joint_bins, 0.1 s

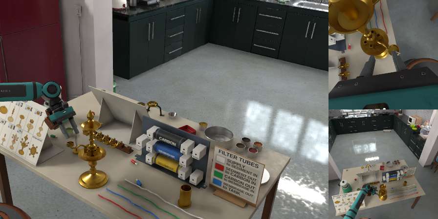R joints 10 -19 117 -34 68 -110, 491 -190 250, 18 -55 -81, -94 -33 1, 48. Base. Camera -71 -1615 1173, 54 70 -46, 81 -59 5

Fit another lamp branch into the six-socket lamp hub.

126 134 126 133 121 120 118 128 128 128
